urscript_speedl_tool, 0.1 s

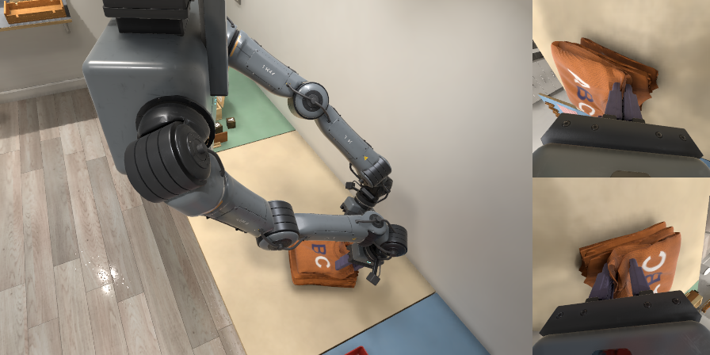R 284 972 587, -44 89 14, -90 -44 -3, 30. L 296 971 716, -41 87 -28, 90 44 4, 7. Base. Camera 1861, 3 71 70, 100 -5 0

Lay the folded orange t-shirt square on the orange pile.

speedl(in_tool([0.000, 0.000, 0.000, 0.00, 0.00, 0.00]), a=5) # right
rq_move(174) # right
speedl(in_tool([0.000, 0.000, 0.000, 0.00, 0.00, 0.00]), a=5) # left
rq_move(174) # left
set_base([0.000, 0.000, 0.00])
